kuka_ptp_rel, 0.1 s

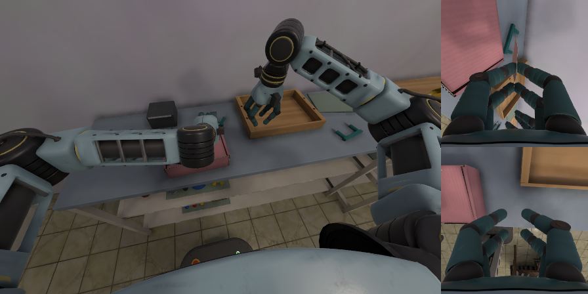R joints 84 52 -66 107 88 -106 141, 471 -227 179, 8 1 -100, 5 -100 -1, 20, tips 19 -18 131, 19 18 131, -19 18 131, -19 -18 131. L joints 85 18 -88 121 -150 89 95, 481 -65 169, 80 -22 -56, 58 -1 82, 0, tips 19 8 130, 19 -2 129, -19 -5 130, -19 5 130. Torso joints 599. Base. Camera 131 -26 511, 59 -12 -80, -21 -98 -1

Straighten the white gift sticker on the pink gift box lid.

R: PTP_REL {A1 -0.23, A2 0.49, A3 0.03, A4 -0.24, A5 -0.09, A6 0.30, A7 -0.69}
R: GRIP(20.5)
L: PTP_REL {A1 0.00, A2 -0.73, A3 -0.10, A4 -0.94, A5 0.09, A6 -0.11, A7 -0.19}
L: GRIP(0.3)
SET_base({forward -7.1, left 16.3, turn_left 0.67})
